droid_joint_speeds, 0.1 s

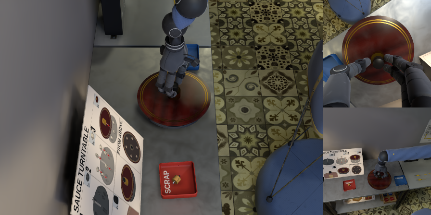R joints 125 9 -109 106 -68 29 125, 649 121 99, 0 0 -100, 46 89 0, 34, tips 0 -29 177, 15 28 178, -15 28 178. Torso joints 452. Base. Camera 555 1321 1422, 7 -64 -77, -99 -10 -1

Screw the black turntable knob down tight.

[0.16, -0.03, -0.20, 0.03, 0.30, 0.10, -1.73, 0.77, 0.000, 0.000, 0.000, 0.000, 0.000, 0.000, 0.000, 0.000, 0.000, -0.001, 0.000, 0.000, 0.00]
